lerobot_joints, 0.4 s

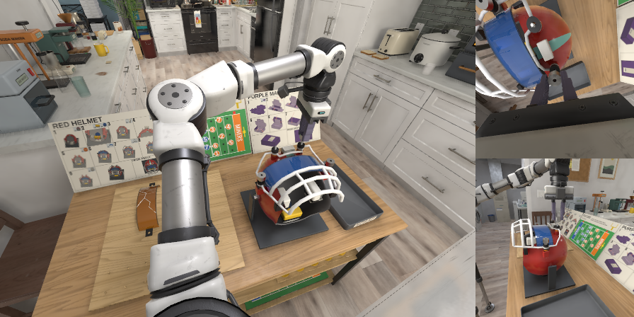R joints 7 112 90 80 68 94 -159, 610 -435 338, 0 0 -100, 94 -33 0, 24. Torso joints 687. Base. Head -25 43. Camera 245 -36 704, 66 -31 -68, -43 -90 0
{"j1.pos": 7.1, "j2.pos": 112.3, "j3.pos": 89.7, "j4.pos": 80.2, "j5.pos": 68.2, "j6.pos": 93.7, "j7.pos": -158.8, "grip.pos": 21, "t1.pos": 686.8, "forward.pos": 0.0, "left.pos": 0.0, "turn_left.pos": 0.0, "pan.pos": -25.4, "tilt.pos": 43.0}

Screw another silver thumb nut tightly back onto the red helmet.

{"j1.pos": 6.9, "j2.pos": 111.5, "j3.pos": 90.3, "j4.pos": 81.1, "j5.pos": 68.8, "j6.pos": 92.7, "j7.pos": -159.2, "grip.pos": 0, "t1.pos": 686.8, "forward.pos": 0.0, "left.pos": -0.1, "turn_left.pos": 0.0, "pan.pos": -25.5, "tilt.pos": 43.0}
